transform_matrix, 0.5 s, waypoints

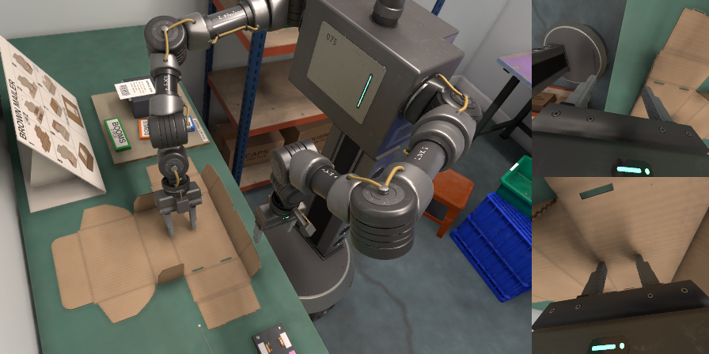R 560 -25 18, 7 35 -93, -98 19 0, 50. L 399 148 97, 0 -3 -100, 98 -17 0, 80. Camera 859 498 973, -48 -44 -76, -79 59 16
right matrix: -0.177 -0.982 0.072 0.560 -0.918 0.191 0.348 -0.025 -0.356 -0.004 -0.935 0.018; gripper: 0.050
left matrix: 0.173 0.985 -0.001 0.399 0.984 -0.173 -0.033 0.148 -0.033 0.005 -0.999 0.097; gripper: 0.080

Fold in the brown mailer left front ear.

right matrix: -0.177 -0.982 0.072 0.560 -0.918 0.191 0.348 -0.026 -0.355 -0.005 -0.935 0.000
left matrix: 0.184 0.983 -0.002 0.386 0.983 -0.184 0.000 0.178 0.000 -0.002 -1.000 0.056
